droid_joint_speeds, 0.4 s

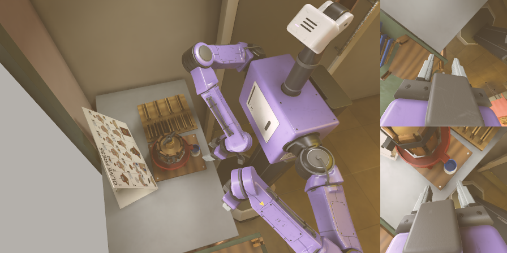R joints 116 -7 66 118 60 99 -50, 319 10 140, 38 -32 -87, -65 -76 -1, 62. L joints 77 81 120 140 -33 -128 45, 331 262 260, 0 0 -100, -87 -49 0, 47. Torso joints 798. Base. Camera 541 406 1085, -16 -49 -86, -96 28 2

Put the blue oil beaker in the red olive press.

done
